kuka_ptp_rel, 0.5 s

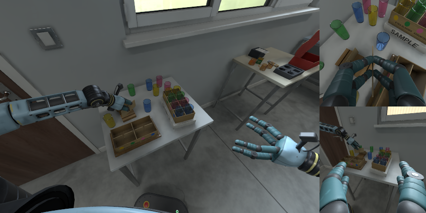R joints -25 18 40 135 -78 79 -144, 371 -247 265, 57 79 -22, 81 -58 -2, 112, tips 19 -66 131, 19 66 131, -19 66 131, -19 -66 131. L joints 78 74 -95 114 -118 40 -62, 536 264 142, 57 -25 -78, -40 -92 0, 0, tips 19 6 128, 19 -4 127, -19 -6 130, -19 6 130. Torso joints 750. Base. Camera 129 13 628, 65 11 -75, 16 -99 0

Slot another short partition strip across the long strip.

L: PTP_REL {A1 -3.75, A2 -8.35, A3 2.28, A4 10.04, A5 -21.21, A6 23.41, A7 38.87}
L: GRIP(2.6)
L: SET_thumb({thumb_x 0.0, thumb_y 24.8, thumb_z 15.8})
L: SET_index({index_x 0.0, index_y -35.2, index_z 26.0})
L: SET_middle({middle_x 0.0, middle_y -32.1, middle_z 27.4})
L: SET_ring({ring_x 0.0, ring_y 32.1, ring_z 27.4})
